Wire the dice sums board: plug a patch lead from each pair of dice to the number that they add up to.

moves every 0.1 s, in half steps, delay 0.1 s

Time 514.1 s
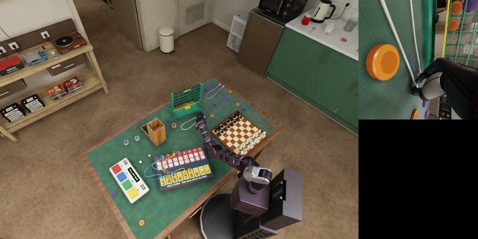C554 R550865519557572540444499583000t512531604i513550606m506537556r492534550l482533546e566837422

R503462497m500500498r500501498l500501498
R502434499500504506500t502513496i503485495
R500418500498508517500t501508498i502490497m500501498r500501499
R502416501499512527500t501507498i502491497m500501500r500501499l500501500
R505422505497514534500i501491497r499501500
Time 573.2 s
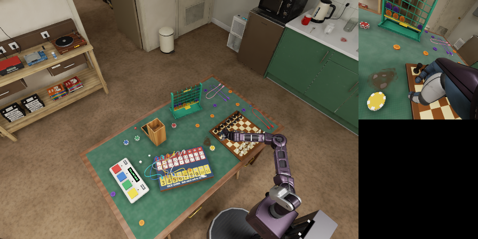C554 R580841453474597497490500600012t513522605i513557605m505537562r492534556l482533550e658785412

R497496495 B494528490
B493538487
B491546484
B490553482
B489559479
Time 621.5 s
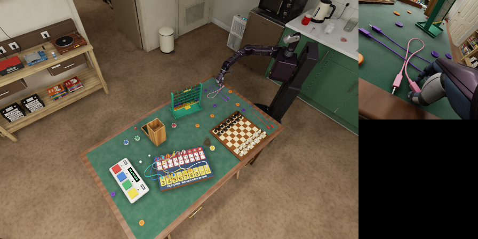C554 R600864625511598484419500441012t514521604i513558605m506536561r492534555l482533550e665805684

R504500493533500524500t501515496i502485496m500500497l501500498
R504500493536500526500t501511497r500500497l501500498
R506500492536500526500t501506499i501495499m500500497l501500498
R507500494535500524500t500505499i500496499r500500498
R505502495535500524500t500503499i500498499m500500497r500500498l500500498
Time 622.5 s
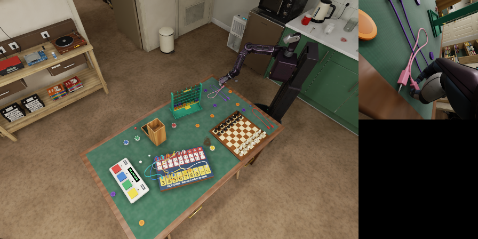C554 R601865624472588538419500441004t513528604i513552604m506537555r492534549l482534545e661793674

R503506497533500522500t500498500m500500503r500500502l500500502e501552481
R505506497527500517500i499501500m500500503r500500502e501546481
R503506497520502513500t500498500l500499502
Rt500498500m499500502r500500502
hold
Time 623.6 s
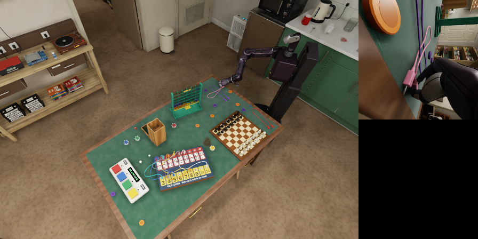C554 R600865624459572557419500442001t513530603i513551605m505536559r492534553l482533548e661805670

Rr500500498
Rt502510497m500500497r500500498l500500498
Rr500500498l500500498
hold
R502498499i502488496m500501498r500501498e504508507
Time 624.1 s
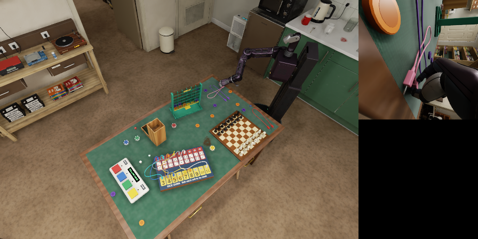C554 R600865624459572557419500442001t512530603i513551604m505537555r492534549l482534544e661805670

R502476499e507508517
R502450499t502509497i502491497l500501499
R500426500496500499500t501505499i500496499r500501499e497460519
R500418500491504498500t501504499i500497499e497448521
R501418498479508499500m500500501r499500500e500456525
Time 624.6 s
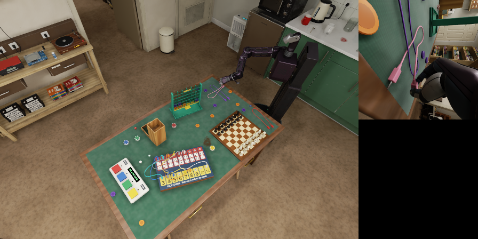C554 R601853624460574555418499442002t512529604i513550605m505538553r492536547l482535543e661801673

R503428497470512498500r500500501l500500501e505470528
R502438499464514497500m500500502e505478528
R502444499462516498500
R501448498462516498500e507482525
R501444498462516496500e509482527
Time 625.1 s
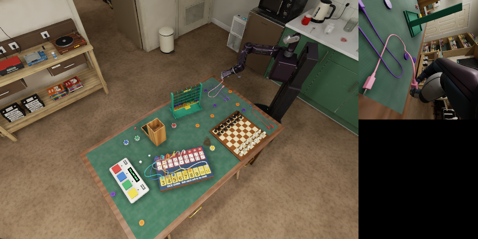C554 R601840623466586539413487452002t513529604i513551605m505537555r492536548l482535544e662796679

R501448498462516496500e509486525
R504450499460516496500e509482527
R502450499462516498500
R502446499462516498500
R503450497462516498500
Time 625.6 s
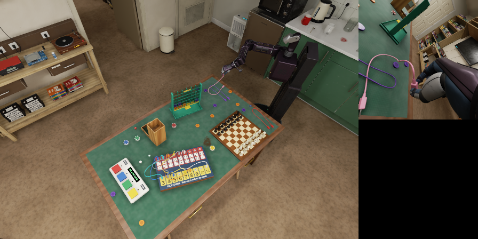C554 R601828622472595513407477470002t513529604i513551605m505537555r492536548l482535544e665791685

R503450497460516498500
R504450499460516496500
R504450499462516496500
R504450499462516498500
R503452497462516498500
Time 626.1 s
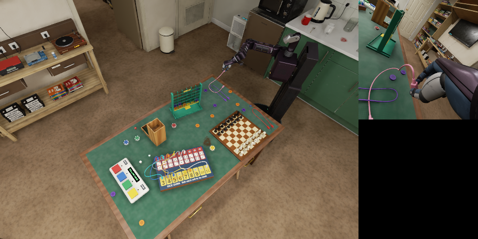C554 R602816621475596486404474491002t513529604i513551605m505537555r492536548l482535544e667792689

R503452497462516498500e509488518
R503452497462516498500e507486517
R503450497460516498500e506490515
R504452499460516496500e505504511
R503450497462514496500e503510505
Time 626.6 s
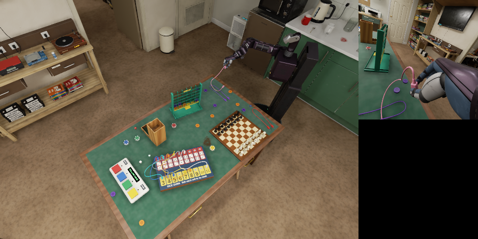C554 R603804620473587459404476512002t513529604i513551605m505537555r492536548l482535544e668791693

R505452497462516498500e504508507
R505450495462516498500e503508505
R505446495464516497500e500500506
R505444495466514497500e501488502
R507446494468514498500e503476505
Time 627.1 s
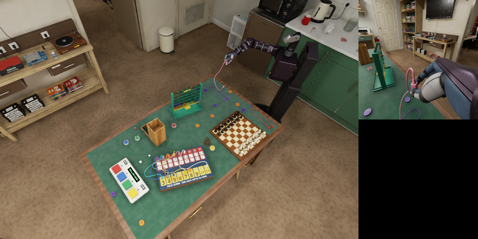C554 R603792619469572438406486531002t513529604i513551605m505537555r492536548l482535544e669792694

R507442494468512498500e503474505
R506444492468512498500
R504438493468512498500e499478496
R504436493473512499500e501464498
R505438495484508500500e504456499
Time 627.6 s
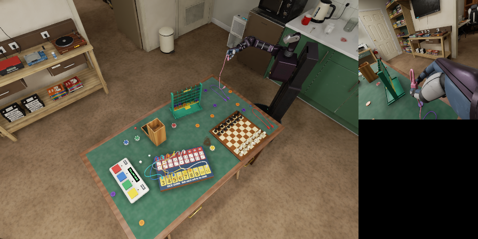C554 R604777618463554425410498543002t513529604i513551605m505537555r492536548l482535544e669787694

R503442497492504500500e503460497
R501450496
R498452494
R493458488
R487464481e496464478
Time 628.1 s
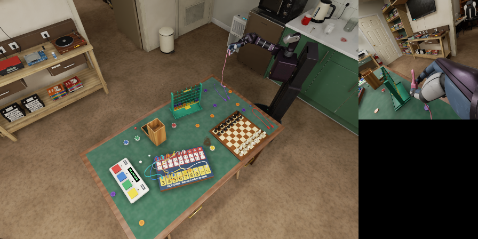C554 R604765617461550423411500545002t513529604i513551605m505537555r492536548l482535544e670778693

R479470475e498458476
R474474472e497462472
R471478470
R471478470
R473478470
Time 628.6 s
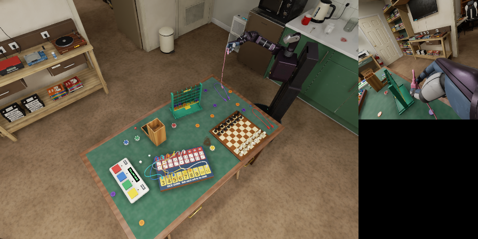C554 R598758612461550423411500545002t513529604i513551605m505537555r492536548l482535544e668770686

R473476470
R473474470
R473470470
R476464471
R478460473e504462453
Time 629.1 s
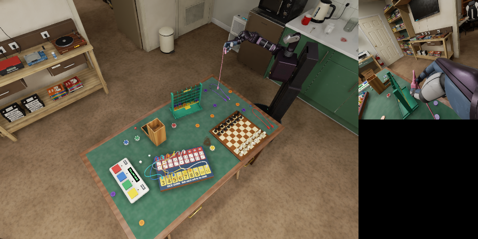C554 R591752605461550423411500545002t513529604i513551605m505537555r492536548l482535544e666766675

R481454476i501495499e510454454
R480452479e513450449
R480450479e513454441
R479452477t501506498i501494498e515458432
R481452476t501505499e518462421
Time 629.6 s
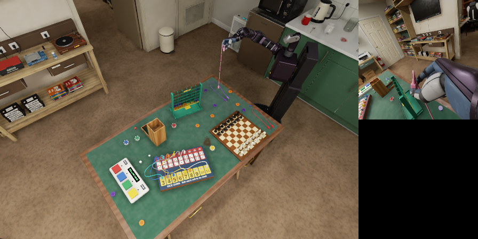C554 R585740599462550423411501545002t513529604i513551605m505538555r492536548l482535544e668754659

R482456478i500495499e520470412
R490470486t501506498i501494498e513482434
Rt501505499i501496499e508492467
R500498500i501495499
hold
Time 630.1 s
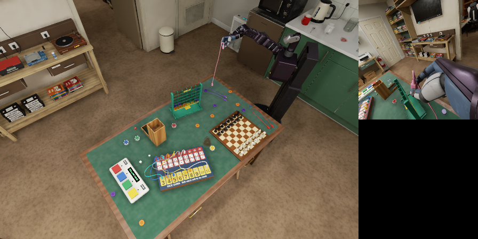C554 R582735596461550423411500545002t513529604i514550605m505538555r492536548l482535544e671750647

hold
Rt500506498i500494498
hold
hold
hold
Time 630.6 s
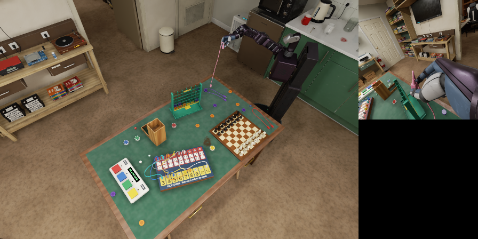C554 R582735596461550423411500545002t512529604i513550605m505538555r492536548l482535544e671750647

hold
hold
hold
hold
hold
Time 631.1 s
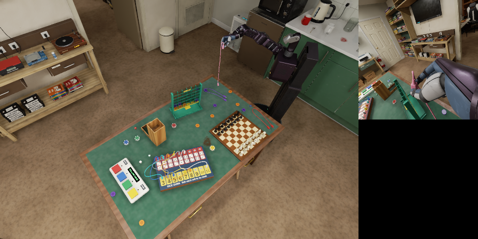C554 R582735596461550423411500545002t512529604i513550605m505538555r492536548l482535544e671750647

hold
hold
hold
hold
hold
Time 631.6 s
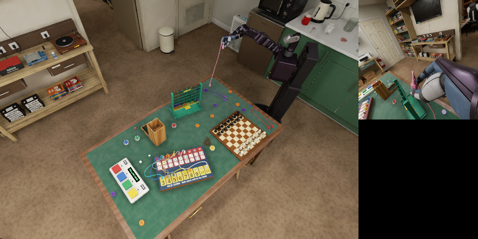C554 R582735596461550423411500545002t512529604i513550605m505538555r492536548l482535544e671750647

hold
hold
hold
hold
hold
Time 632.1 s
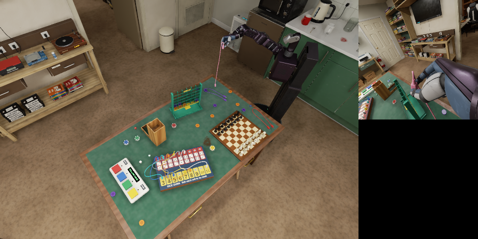C554 R582735596461550423411500545002t512529604i513550605m505538555r492536548l482535544e671750647

hold
hold
hold
hold
hold
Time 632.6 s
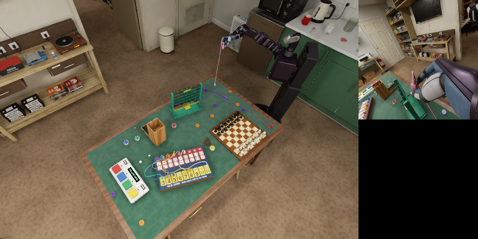C554 R582735596461550423411500545002t512529604i513550605m505538555r492536548l482535544e671750647

hold
hold
hold
hold
hold
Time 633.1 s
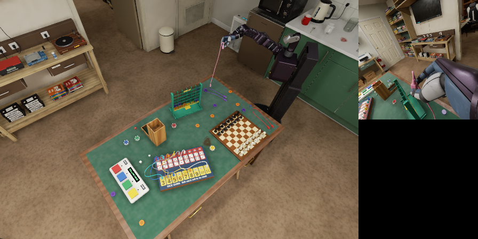C554 R582735596461550423411500545002t512529604i513550605m505538555r492536548l482535544e671750647

hold
hold
hold
hold
hold
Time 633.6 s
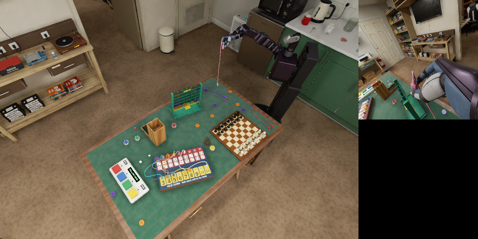C554 R582735596461550423411500545002t512529604i513550605m505538555r492536548l482535544e671750647

hold
hold
hold
hold
hold
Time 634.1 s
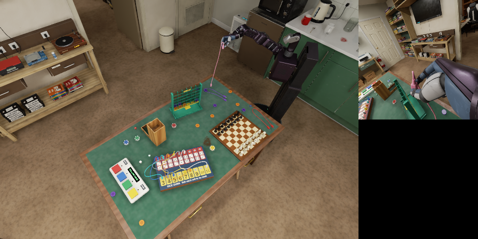C554 R582735596461550423411500545002t512529604i513550605m505538555r492536548l482535544e671750647

hold
hold
hold
hold
hold
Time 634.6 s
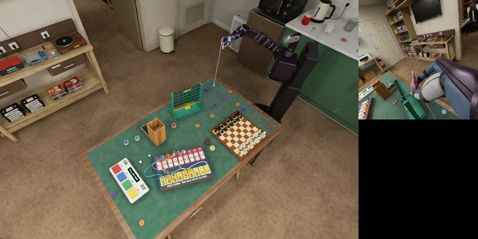C554 R582735596461550423411500545002t512529604i513550605m505538555r492536548l482535544e671750647

hold
hold
hold
hold
hold
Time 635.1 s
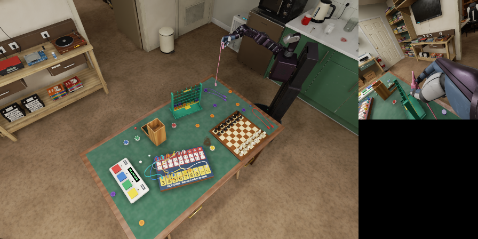C554 R582735596461550423411500545002t512529604i513550605m505538555r492536548l482535544e671750647

hold
hold
hold
hold
R502524499
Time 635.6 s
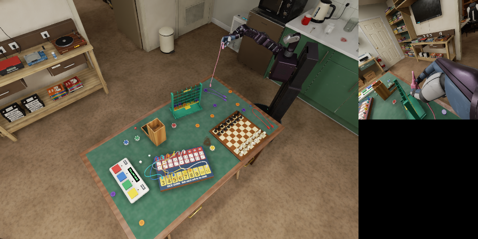C554 R582735596461550423411500545002t512529604i513550605m505538555r492536548l482535544e671750647

R502552499501498502500e489508565
R501584502500498500500e489514582
R501598502499496498500t501508498i501493498e490518571
R502604499499496498500t502506499i501495499m500500499
R502600499t502508498i501493498
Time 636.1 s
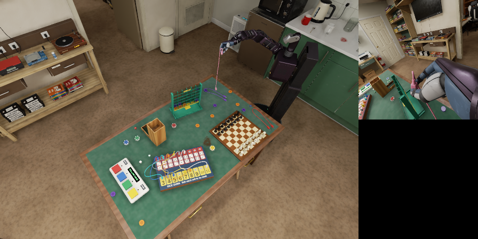C554 R582751596462550422410500544002t512529604i513550605m505538555r492536548l482535544e669753660

R502576499500498500500t501507498i501494498
R502544499500498500500t501506498
R502504499m500500501
R503476497
R503458497
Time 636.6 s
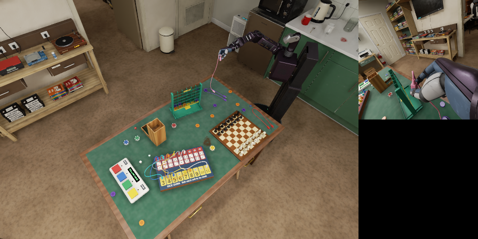C554 R582762597463550421409500543002t512529604i513550605m506537555r492536548l482535544e667758666

R503456497
R501456498
R501454498
R501442498
R502426499
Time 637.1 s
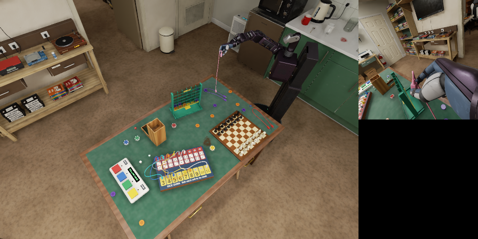C554 R582752597463550422409500542002t512529604i513550605m506537555r492536548l482535544e668755663

R504414499e517466441
R504410501e524462421
R508412508501502502500e527466416
R518424522502506501500e525472446
R524444537502508499500e520472505
